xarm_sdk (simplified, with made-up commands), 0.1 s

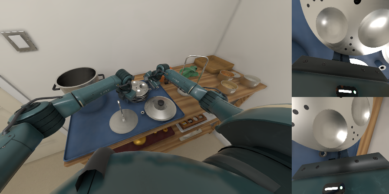R 635 -230 25, 42 39 -82, 72 40 57, 5. L 539 -76 26, 21 0 -98, -80 -57 -18, 3. Base. Camera 105 -30 479, 66 -26 -70, -37 -93 0
right.set_servo_cartesian([635.2, -229.9, 25.2, 145.3, -6.7, 123.4])
right.set_gripper_position(35)
left.set_servo_cartesian([539.3, -75.6, 26.0, -169.7, -6.9, -55.7])
left.set_gripper_position(23)
base.move(0.0, 0.0, 0.0)

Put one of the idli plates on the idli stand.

right.set_servo_cartesian([639.4, -234.0, 34.0, 145.5, -7.7, 123.5])
right.set_gripper_position(56)
left.set_servo_cartesian([533.7, -69.5, 33.6, -170.0, -7.8, -56.1])
left.set_gripper_position(50)
base.move(-0.1, 0.0, 0.0)
